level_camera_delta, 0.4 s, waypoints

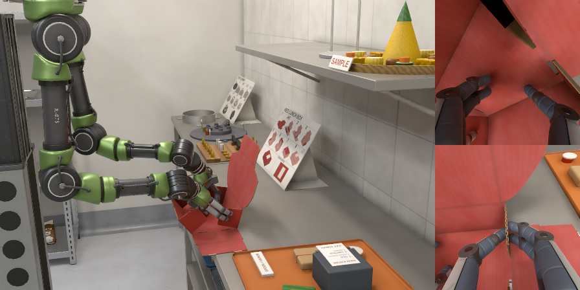R 13 651 1489, 73 66 16, 21 0 -98, 0, tips 0 -7 145, 12 7 147, -12 7 146. L -43 689 1628, 22 95 -23, 63 5 78, 54, tips 0 36 145, 12 -36 146, -12 -34 146. Base. Camera 1571, -1 27 96, 100 3 0

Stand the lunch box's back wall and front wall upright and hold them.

R491507497504500483500t500519489i500484492m500484492 L497508500499500502499t500500501i500502501m500500500 B500500500
